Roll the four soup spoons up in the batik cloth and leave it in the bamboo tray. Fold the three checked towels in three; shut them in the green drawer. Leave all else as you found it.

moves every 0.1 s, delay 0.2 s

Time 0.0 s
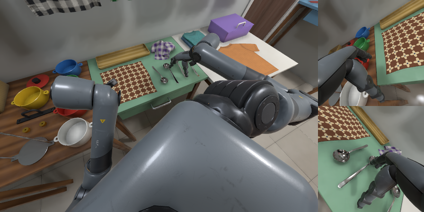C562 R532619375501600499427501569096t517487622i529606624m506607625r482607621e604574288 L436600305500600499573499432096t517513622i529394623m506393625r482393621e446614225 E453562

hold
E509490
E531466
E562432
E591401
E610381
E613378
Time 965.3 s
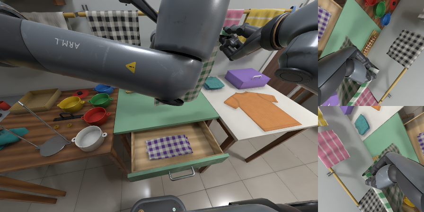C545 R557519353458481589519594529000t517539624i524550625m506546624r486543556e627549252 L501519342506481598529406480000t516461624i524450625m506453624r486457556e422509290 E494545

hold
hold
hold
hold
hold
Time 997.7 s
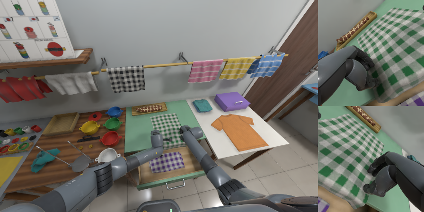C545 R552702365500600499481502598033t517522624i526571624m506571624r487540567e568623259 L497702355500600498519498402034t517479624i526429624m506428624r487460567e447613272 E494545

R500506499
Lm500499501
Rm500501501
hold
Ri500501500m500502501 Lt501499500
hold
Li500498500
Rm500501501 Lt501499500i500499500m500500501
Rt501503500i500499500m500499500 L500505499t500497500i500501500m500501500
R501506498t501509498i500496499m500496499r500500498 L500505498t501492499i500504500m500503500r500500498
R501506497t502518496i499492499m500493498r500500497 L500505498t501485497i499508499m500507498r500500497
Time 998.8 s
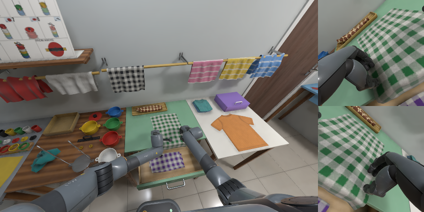C545 R552702366501600499481501598034t516522623i526572624m506571624r487540567e568623260 L497702356500600499518499402034t517479624i526429625m506429624r487460567e448613273 E494545

R501506497t502525493i499489498m500489497r500500497 L500505497t502478494i499512497m500511497r500500497
R501505497t502519494i499490498m500491497r500500497 L500505497t502480494i499512497m500511497r500500497
R501505496t501512496i499492498m500493498r500500497 L500505497t501489496r500500497
R501505496i500494499m500495499r500500497 L500504497t500495499i500504500m500504499r500500497
R501505496t500502501i500496500m500497501r500500497 L500504496t500499501i500503501m500501501r500500497
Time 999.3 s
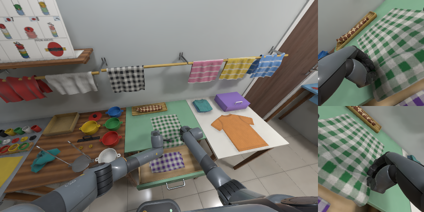C545 R552702365500600499481501598000t519545617i525561622m506560621r487540563e568623259 L497703354501600499519499402000t518457619i525441622m506440622r487460563e447613271 E494545

Rt500504499i500494499m500497500r500500497 L500505496t500498500i500504500m500501501
R501506496t500502500i500495499m500497500 Lt500500501r500499497
Rt499499502i500496500m500499501r500501498 L500506497t499502501i500502500m500500501
R502507497t499495502i500498500m500500501 Lt499504502i500501500m500498501
Rt499494503m500501501r500501499 Lt499505502i500500501m500498501r500499500
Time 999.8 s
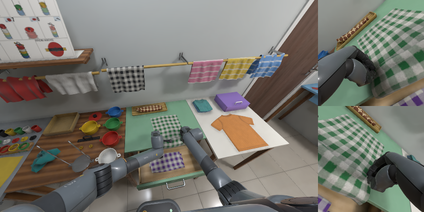C545 R552702364500600500481500598000t519546618i525560623m506557622r487540558e568623258 L497703354501600499519499402000t518457620i525442623m506443622r487459558e447614271 E494545

Ri500500501r500501500 Lt500505502m500498501r500499501
Rt499495502m500502501r500501501 Lt500504501i500499501r500500503
Rt499495502i500501501r500500502 L499506499t500503501m500499501r500501503
Rr500499503 Lt500503501r500501503
Rt500496501m500501501r500499504 Lt500503501m500499501r500501503
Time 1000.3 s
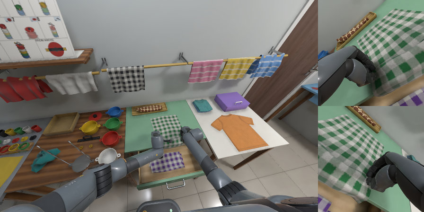C545 R552702364500600500481500598000t517541621i525558624m506557623r487542558e568623258 L498702354501600499519499402003t517462622i524443623m506442623r487458558e447614271 E494545

Rt500495501 Li500498501r500500503
R501507498i500502501r500500503
Lr500500502
hold
Rr500499501
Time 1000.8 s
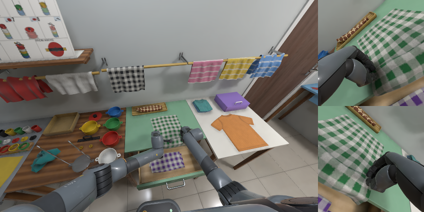C545 R552702364500600500481500598003t518539622i525558624m506558623r487541562e568623258 L498702354501600499519499402004t517463622i524443624m506442624r487459563e447614272 E494545

Lt500503501
Rr500500501 Lr500500501
Rm500502501
Rr500500501
hold
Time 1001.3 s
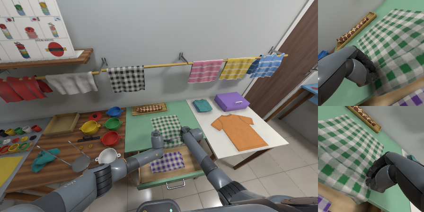C545 R552702364500600500481500598003t518538622i525558624m506558623r487540564e568623258 L498702354501600499519499402005t517463623i524443624m506442624r487459565e447614272 E494545

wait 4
Rt500502500i500499500m500499500 L499506499t500497499i500501500m500501500
R501506498t501510497i500495498m500495498r500500498 L499505499t501489496i500505498m500505498r500500498
Rt502518493i499491497m500491496r500500497 Lt502480492i499510497m500509496r500500497
R501505498t502519492i499491497m500491496 L499504499t502481492i499509497m500509496
Ri499491497r500500497 Li499509497r500500497
R502504498r500500497 Lt503482492i499510496r500500497
Rt502517492i499490496m500493497 Lm500507497
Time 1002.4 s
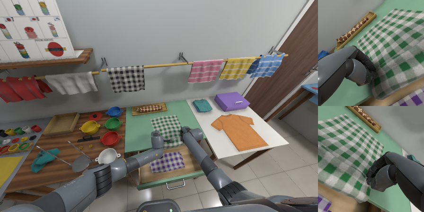C545 R552702364500600499481501598000t517543621i524556623m506554622r487540563e568623258 L498702353501600499519499402000t517458621i524445623m506446622r487459563e446614271 E494545

Rr500501497 Li499511496r500499497
R501505499 Lt503482492
Rr500501498 Lr500499498
Rt503517492r500501499 Lt503481492r500499498
Rr500501499 Li499511496m500507497
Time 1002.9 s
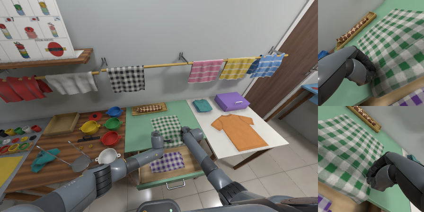C545 R552702364500600499481501598000t517543621i524556623m506553622r487541558e568623258 L498702353501600499519499402000t517458621i524445624m506447622r487458558e446614271 E494545

Rr500501499
Lm500508496
R501503499 L499503499t503480491i499512495
R501500499 L499500500
R501495500 L499495500
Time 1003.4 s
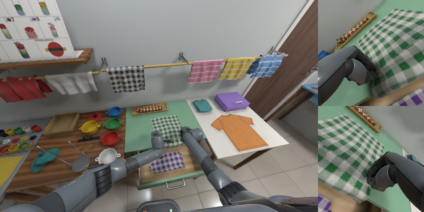C545 R552702364500600499481501598000t517543621i524556623m506553622r486543556e568623258 L498702353501600499519499402000t517458622i524445624m506447623r486457556e446614271 E494545

R501490500m500492497 L499490500
R500487500 L499487500
R500486500t502517492 L500486499
R501486500t502518492m500493496 L500487500
R501487500i499490496 L500487501
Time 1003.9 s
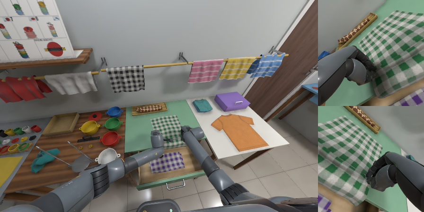C545 R552698363500600498481502598000t517544621i524555623m506553622r486543556e569623255 L497698353501600498519498402000t517458622i524445624m506447623r486457556e443614270 E494545

R500490501 L500489501
R499493501 L500493500
R499496500 L500497500
Rm500492496 L500499500
hold
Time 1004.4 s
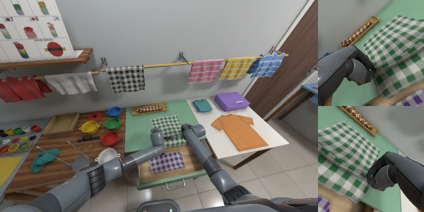C545 R552692363500600498481502598000t517544621i524555623m506553622r486543556e570623254 L497692353501600498519498402000t517458622i524445624m506447623r486457556e440614270 E494545

hold
hold
hold
hold
hold
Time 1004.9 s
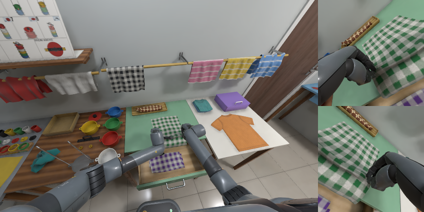C545 R552692363500600498481502598000t517544621i524555623m506553622r486543556e571623254 L497692353500600498519498402000t517458622i524445624m506447623r486457556e440614270 E494545

hold
hold
hold
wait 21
R500494501 L499494501
R500487503 L499487502
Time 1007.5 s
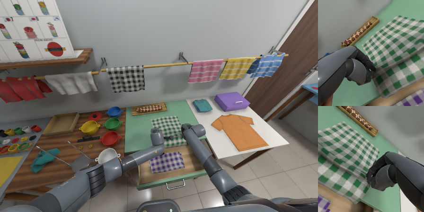C545 R552692363500600498481502598000t517544621i524555623m506553622r486543556e571623254 L497692353500600498519498402000t517458622i524445624m506447623r486457556e440614270 E494545

R500479504 L499480503
R499474504 L498475504e490495505
R499472505 L498473505e490494506
R499472505 L499473505e492496505
R500472504 L499473503e493497504
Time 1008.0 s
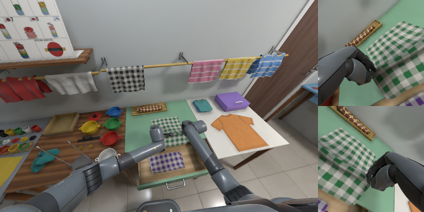C545 R552683365500600498481502598000t517544621i524555623m506553622r486543556e572623254 L496683355501600499518498402000t517458622i524445624m506447623r486457556e437613271 E494545

R500473503 L499472503e493496504
R499472502 L498472503e494495504
R499472502 L499472502e495496505
R499472502 L499472501e495496505
R499472502 L498472501
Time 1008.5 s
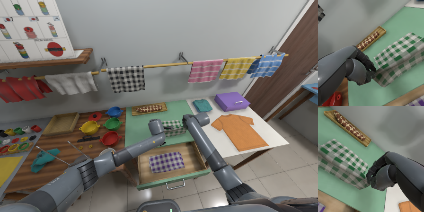C545 R551667367500600498481502598000t517544621i524555623m506553623r486543556e574622256 L496668357501600498519498402000t517458622i524445624m506447623r486457556e433611273 E494545

R499472502 L499472502
R499472501 L499472502
R498472500 L498472501
R497472500 L498473499
R497474496 L497474496
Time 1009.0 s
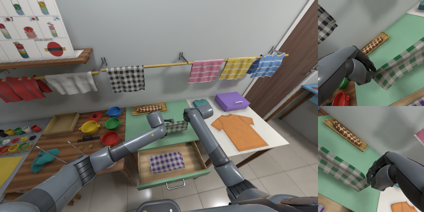C545 R551652368500600499482502598000t517544621i524555623m506553623r486543556e575621259 L495652358501600498518498402000t517458622i524445624m506447623r486457556e430608276 E494545

R497476491 L496476491e492496501
R496481483 L495481483
R495486477 L495487477
R495492474 L495493473
R495497473 L495497473
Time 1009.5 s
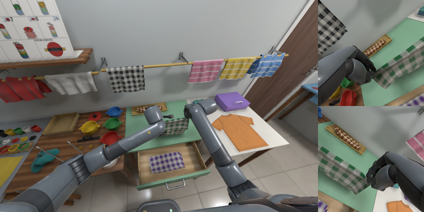C545 R548640363500600498482502598000t517544621i524555623m506553623r486543556e576621259 L493640352501600499518498402000t517457622i524445624m506447623r486457556e427607275 E494545

R494501473 L494501473
R494503473 L494504473
R494505473 L494505473
R495505473 L495506473e488504485
R497506473 L496507473
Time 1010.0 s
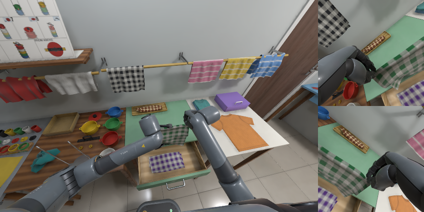C545 R545639348500600499481501598000t517544621i524555623m506553623r486543556e576623247 L490640338501600499518499402000t517457622i524445624m506447623r486457556e421611267 E494545

R498507473499500500500 L497508474499500500500
R499509474 L498509474498500500500
R499510475498500500500 L499510474
R500512476 L500512475499500500500
R501513477499500499500 L500513476498500500500
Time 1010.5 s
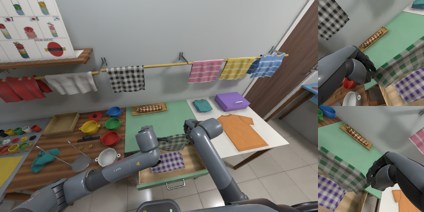C545 R544643333500600498481502598000t517544621i524555623m506553623r486543556e577623232 L488644323501600497518497402000t517457622i524445624m506447623r486457556e416614258 E494545

R501513478499500499500 L501513478e495502488
R501512481498500500500 L501513481
R502510486 L501510487499500500500
R501507491 L501507491
hold
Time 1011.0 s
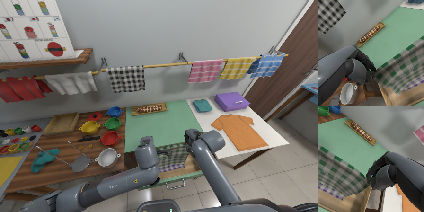C545 R544650322501600495481505598000t517544621i524555623m506553623r486543556e577621219 L489650311501600496518496402000t517457622i524445624m506447623r486457556e413616250 E494545

R500501499
hold
hold
hold
hold
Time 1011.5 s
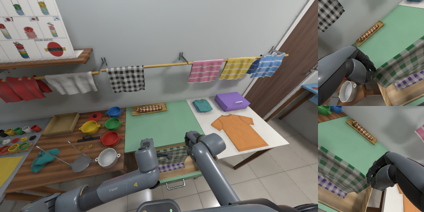C545 R544651320501600495481505598000t517544621i524555623m506553623r486543556e577620216 L489652310501600495518495402000t517457622i524445624m506447623r486457556e413616249 E494545

hold
hold
hold
hold
hold
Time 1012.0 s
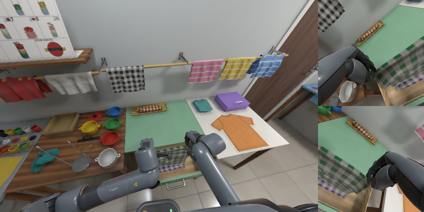C545 R544651320501600495481505598000t517544621i524555623m506553623r486543556e577620216 L489652310501600495518495402000t517457622i524445624m506447623r486457556e413616249 E494545

hold
hold
hold
hold
hold
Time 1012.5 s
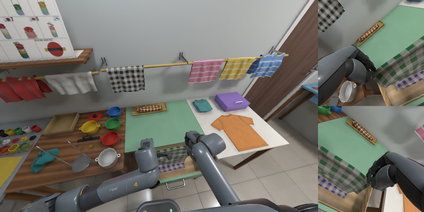C545 R544651320501600495481505598000t517544621i524555623m506553623r486543556e577620216 L489652310501600495518495402000t517457622i524445624m506447623r486457556e413616249 E494545

hold
hold
hold
hold
hold
